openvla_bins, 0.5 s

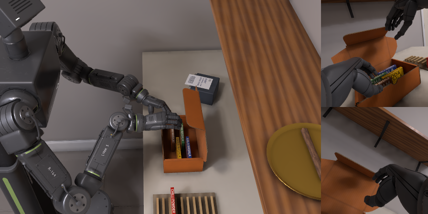R 45 60 1360, 68 32 65, 72 -43 -55, 44, tips 13 11 104, 18 67 105, 4 67 105, -11 66 102, -23 70 92. L 5 60 1516, 28 94 20, -92 21 32, 25, tips 13 -20 104, 18 -59 105, 3 -58 105, -11 -56 102, -23 -60 92. Base. Camera 1230, -1 -71 -71

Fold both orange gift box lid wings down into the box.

140 167 97 126 147 179 138 128 128 128 128 128 128 128 128 128 128 128 128 128 128 128 146 79 134 118 106 129 82 128 128 128 128 128 128 128 128 128 129 126 128 128 128 128 128 128 128
